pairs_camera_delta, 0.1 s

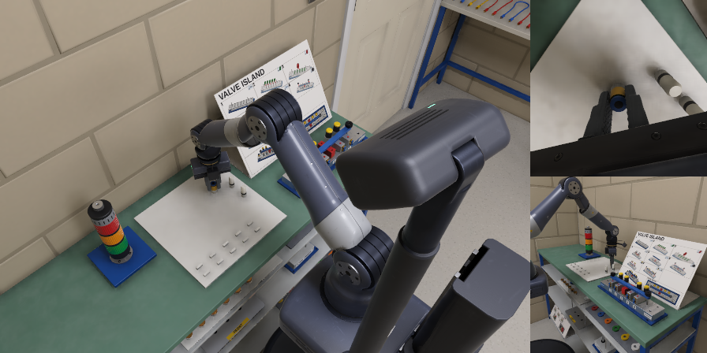R -162 28 1378, 0 64 77, 96 -22 19, 19. Base. Camera 1904, 0 -65 -76

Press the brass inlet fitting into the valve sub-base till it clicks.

position x=+0 y=-10 z=-12 grip=-19 | base forward=+0 left=+0 turn_left=+0.0
